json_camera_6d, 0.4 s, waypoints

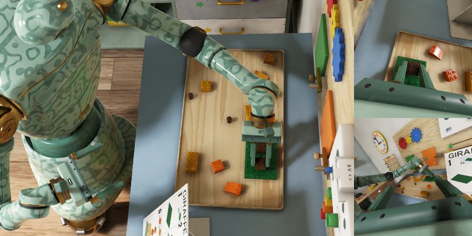R -178 124 1535, 87 -44 23, 49 81 -32, 110. L 244 128 1727, 1 92 39, -99 -5 14, 30. Base. Camera 2356, -10 -48 -87
{"right": {"position": [-0.178, 0.124, 1.535], "rotation": [0.046, -0.386, -0.921, 0.488, 0.813, -0.317], "gripper": 0.110}, "left": {"position": [0.244, 0.128, 1.727], "rotation": [-0.150, 0.391, -0.908, -0.989, -0.047, 0.143], "gripper": 0.030}, "base": [0.000, 0.000, 0.000]}

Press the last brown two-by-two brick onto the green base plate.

{"right": {"position": [-0.178, 0.124, 1.535], "rotation": [0.045, -0.386, -0.921, 0.489, 0.813, -0.317], "gripper": 0.110}, "left": {"position": [0.246, 0.131, 1.730], "rotation": [-0.150, 0.390, -0.909, -0.988, -0.042, 0.145], "gripper": 0.000}, "base": [0.000, 0.000, 0.000]}
